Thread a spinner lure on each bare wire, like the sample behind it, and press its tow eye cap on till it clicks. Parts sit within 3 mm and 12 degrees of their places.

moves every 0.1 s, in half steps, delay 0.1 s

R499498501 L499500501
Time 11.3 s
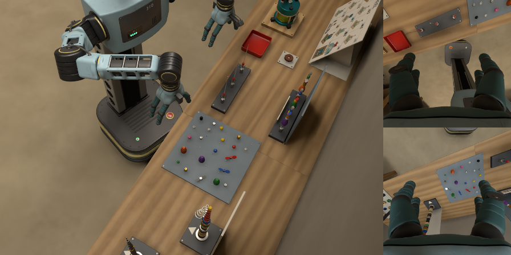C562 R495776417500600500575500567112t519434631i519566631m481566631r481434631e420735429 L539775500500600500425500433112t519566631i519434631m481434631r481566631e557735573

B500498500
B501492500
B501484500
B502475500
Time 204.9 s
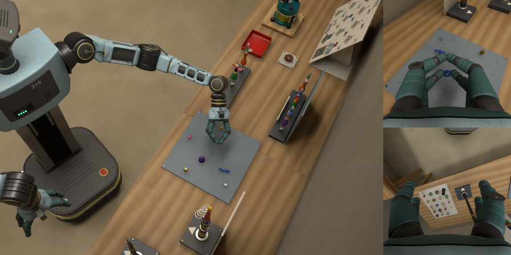C562 R408776325500600500574500567112t519434631i519566631m481566631r481434631e333735337 L542836419505559420400500493000t519505630i519492631m481486631r481513631e468804494

L508394579498466500500
L510402587498466500500
L511412596500464500500
L512420604500464500500
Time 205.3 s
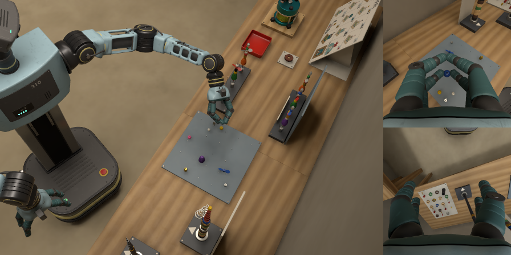C562 R407776325500600500574500567112t519434631i519566631m481566631r481434631e333735337 L544818432522559422404500473000t519505630i519492631m481486631r481513631e464796510

L514428610500464500500
L517436617500464500500
L520444622500464500500
L522454626500464500500
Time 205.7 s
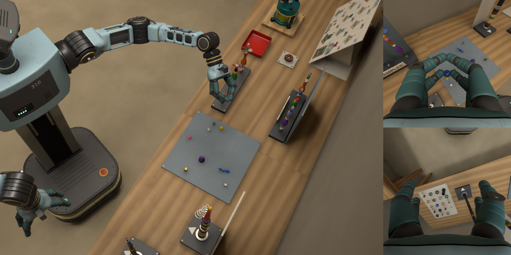C562 R407776325500600500574500567112t519434631i519566631m481566631r481434631e333735337 L547805449537559428411500454000t519505630i519492631m481486631r481513631e459795517

L522462626500464500500
L521470628500462500500i500503498
L523478630500462500500
L525490631502464500500
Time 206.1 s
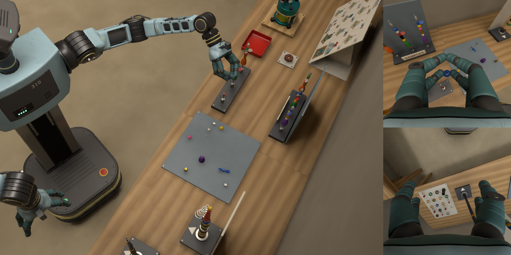C562 R407776325500600500574500567112t519434631i519566631m481566631r481434631e333735337 L551798470551558437423500437000t519505630i519492631m481486631r481513631e455798519

L526502627502468500500
L523518608502476502500i500504499
L521530585e497496504
L515532553e500496502
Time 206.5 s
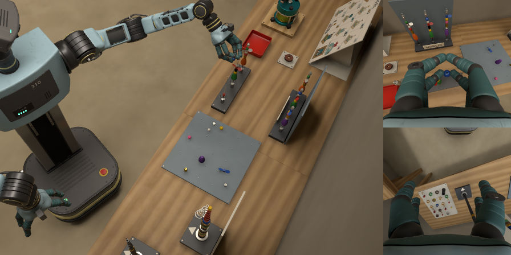C562 R407776325500600500574500567112t519434631i519566631m481566631r481434631e333735337 L556797491562559448435500424000t519505630i519492630m481486631r481513631e453799520

L509526530e500496502
hold
L499506504
hold
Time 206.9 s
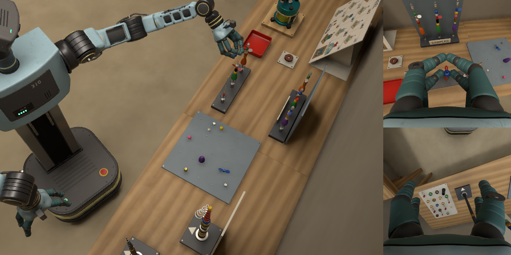C562 R407776325500600500574500567112t519434631i519566631m481566631r481434631e333735337 L558802498563559449437500422000t519505630i519492631m481486631r481513631e453798521

hold
hold
L503498494
L510498490
L515500486
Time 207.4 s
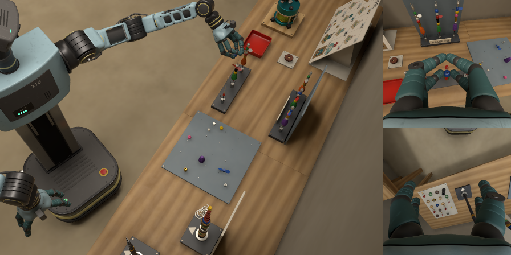C562 R407776325500600500574500567112t519434631i519566631m481566631r481434631e333735337 L559802498563559449437500422000t519505630i519492631m481486631r481513631e453798521

L515502486t500498499
L512502488
L508502491
L501504496i500503498
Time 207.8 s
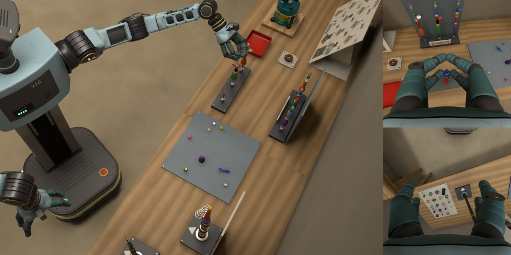C562 R407776325500600500574500567112t519434631i519566631m481566631r481434631e333735337 L562802495563559449437500422000t519505630i519492631m481486631r481513631e455796520

L498504498
L496506499
L496506499i500503499
L496508501
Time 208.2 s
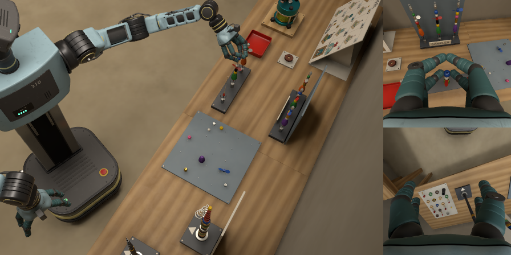C562 R407776325500600500574500567112t519434631i519566631m481566631r481434631e333735337 L562804495563559449437500422000t519505630i519492630m481486631r481513631e455796520

L498508502
L498512502
L498514500
L496522499
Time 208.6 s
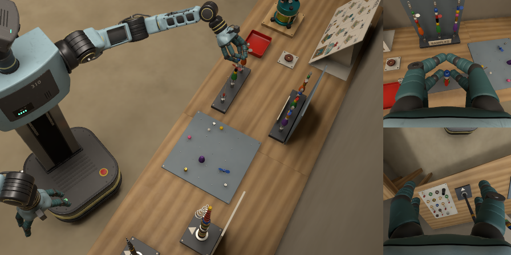C562 R407776325500600500574500567112t519434631i519566631m481566631r481434631e333735337 L562805495563559449437500422000t519505630i519492630m481486631r481513631e455797520

L496528499
L496528499
L496522501
hold
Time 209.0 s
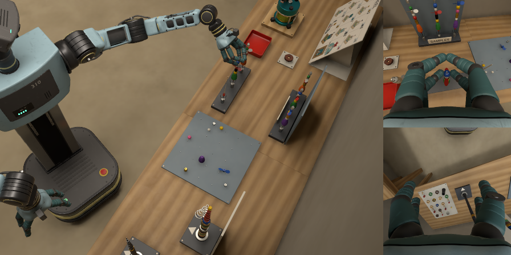C562 R407776325500600500574500567112t519434631i519566631m481566631r481434631e333735337 L562810495563559449437500422000t519505630i519492630m481486631r481513631e454799519

hold
L498498500
L498498500
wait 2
Lt500499500i500502499m500505499r500496499
Lt500506500i500497500m500501499r500500499
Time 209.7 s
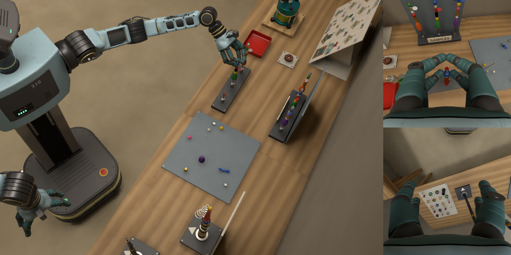C562 R407776325500600500574500567112t519434631i519566631m481566631r481434631e333735337 L562812495563559449437500422000t519505630i519492630m481486631r481513631e454800519

Lt500512501i500491501m500496500r500504500
Lt500513501i500489501m500495500r500505500
Li500492501m500495500r500505501
Li500496500r500503500
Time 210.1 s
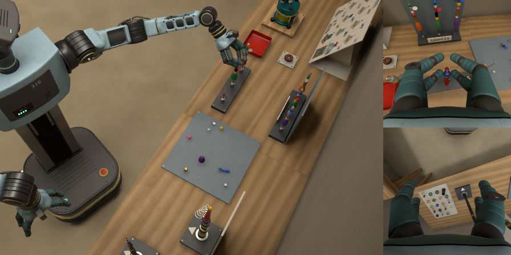C562 R407776325500600500574500567112t519434631i519566631m481566631r481434631e333735337 L562812495563559449437500422014t519515631i519485631m481484631r481516631e454800519

hold
hold
L496490499
L496480499
L496458499
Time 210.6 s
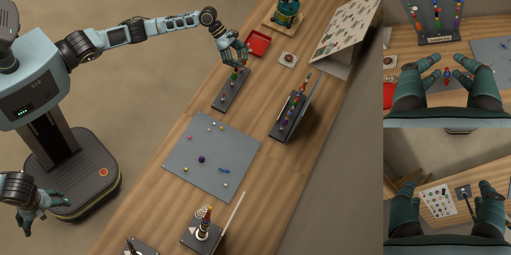C562 R407776325500600500574500567112t519434631i519566631m481566631r481434631e333735337 L562811495563559449437500422022t519519631i519481631m481481631r481519631e454800519

L496434501
L495410495
L490394486500502500500
L482394462502508500500
